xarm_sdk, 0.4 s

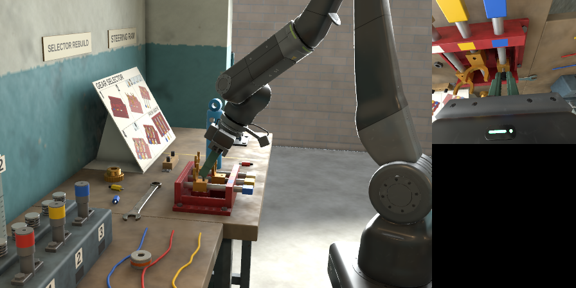R 467 -240 91, 46 -4 -88, 10 100 1, 11. Base. Camera 389 910 477, 4 -96 -27, -100 -5 3
arm.set_servo_cartesian([466.6, -239.6, 91.5, 179.6, 27.8, 174.4])
arm.set_gripper_position(84)
base.move(0.0, 0.0, 0.0)

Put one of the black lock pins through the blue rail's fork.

arm.set_servo_cartesian([465.8, -239.6, 79.4, 179.6, 27.8, 174.4])
arm.set_gripper_position(0)
base.move(0.0, -0.2, 0.0)
